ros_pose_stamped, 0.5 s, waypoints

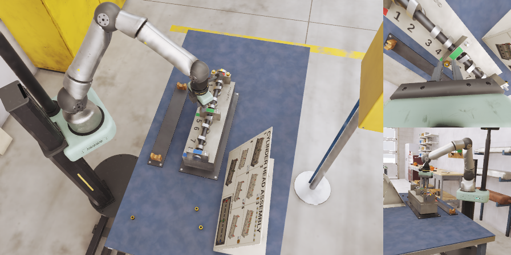R 463 -297 181, 1 0 -100, -2 -100 0, 21. Base. Camera 64 -971 1347, 23 46 -86, 83 -55 -7
pose: {position: {x: 0.4627, y: -0.2965, z: 0.1810}, orientation: {x: 1.000, y: -0.009, z: 0.004, w: 0.001}}
gripper: {position: 0.0212}
base: {forward: 0.0000, left: 0.0000, turn_left: 0.000}

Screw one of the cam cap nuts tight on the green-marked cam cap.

pose: {position: {x: 0.4632, y: -0.2975, z: 0.1808}, orientation: {x: 0.933, y: 0.360, z: -0.001, w: 0.001}}
base: {forward: 0.0000, left: 0.0001, turn_left: 0.000}
